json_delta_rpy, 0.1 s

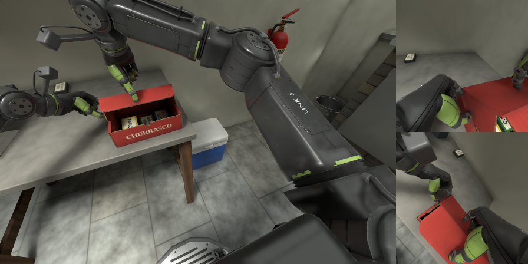R 549 9 176, -18 -18 -97, 95 21 -22, 52, tips 16 1 125, 15 92 125, 7 43 74, -10 40 66, -21 39 60. L 620 118 90, 1 -65 -76, -100 -1 0, 27, tips 16 -17 124, 15 -75 125, 7 -44 74, -10 -40 66, -21 -39 60. Base. Camera 96 -28 425, 65 -26 -72, -38 -93 0

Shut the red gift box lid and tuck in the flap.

{"right": {"position": {"x": 2.7, "y": 0.2, "z": -4.2}, "rotation": {"roll": 0.4, "pitch": -3.7, "yaw": -0.6}, "grip": 0.52, "thumb": {"thumb_x": -0.7, "thumb_y": 1.5, "thumb_z": -0.3}, "index": {"index_x": -1.1, "index_y": -1.1, "index_z": 0.0}}, "left": {"grip": 0.25}}
